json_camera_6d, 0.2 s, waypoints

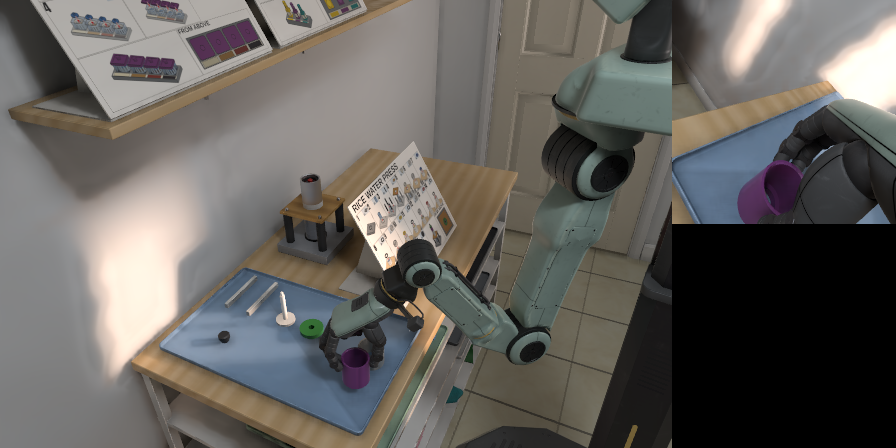R 39 278 1040, 5 85 53, -100 1 8, 51, tips 19 20 149, 31 89 150, 9 90 150, -13 50 69. Base. Camera 877, -6 -84 -53
{"arm": {"position": [0.039, 0.278, 1.040], "rotation": [-0.057, 0.532, -0.845, -0.997, 0.014, 0.076], "gripper": 0.051, "thumb": [0.019, 0.020, 0.149], "index": [0.031, 0.089, 0.150], "middle": [0.009, 0.090, 0.150], "ring": [-0.013, 0.050, 0.069]}, "base": [0.000, 0.000, 0.000]}

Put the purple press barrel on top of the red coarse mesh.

{"arm": {"position": [0.007, 0.254, 1.041], "rotation": [-0.057, 0.531, -0.845, -0.998, -0.007, 0.063], "gripper": 0.036, "thumb": [0.020, 0.034, 0.147], "index": [0.031, 0.083, 0.150], "middle": [0.008, 0.084, 0.149], "ring": [-0.013, 0.051, 0.068]}, "base": [0.000, 0.000, 0.000]}
